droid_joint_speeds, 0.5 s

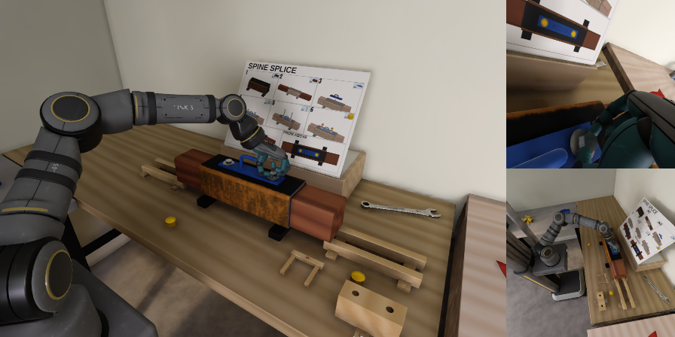R joints -43 55 -72 81 29 50 39, 593 -80 953, 0 0 -100, 53 -85 0, 6, tips 14 25 91, 15 51 91, 5 37 55. Torso joints 510. Base. Camera 18 -418 1348, 72 50 -48, 57 -82 -2

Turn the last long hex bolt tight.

[0.42, -0.67, 0.69, 0.31, 0.11, -0.59, -1.54, 0.87, -0.003, -0.013, 0.003, -0.001, 0.013, 0.004, 0.000, 0.000, 0.000, 0.000, 0.000, 0.000, 0.000]
